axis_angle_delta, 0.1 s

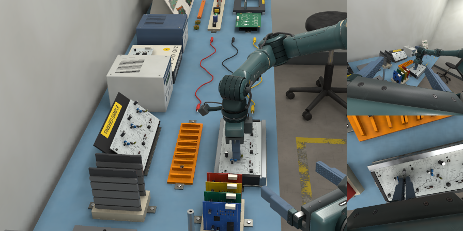R 415 -108 47, -5 0 -100, -7 -100 0, 5. L 335 330 320, 55 -83 -7, -83 -55 0, 110. Base. Camera 467 989 881, 9 -84 -54, -100 -7 -5

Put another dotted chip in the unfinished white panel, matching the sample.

right position: -0.1 -0.1 -0.4; rotation: -0.06 -1.00 0.00 1.8; gripper: 0.6
